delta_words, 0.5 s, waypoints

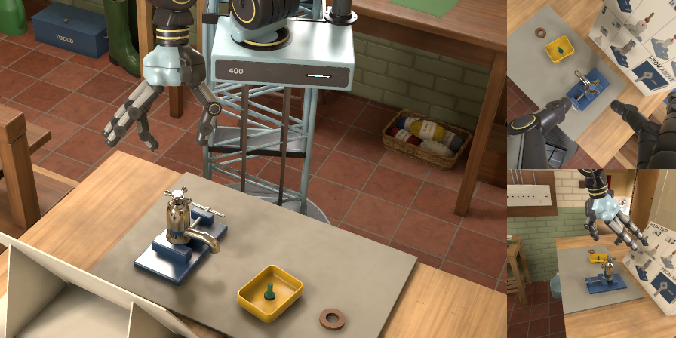R -110 873 1178, 4 94 -35, -97 -5 -26, 69, tips 0 -47 176, 30 124 157, 0 45 178, -30 125 157. Base. Camera 1144, 2 63 78, 100 -4 0

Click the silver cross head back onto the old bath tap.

done
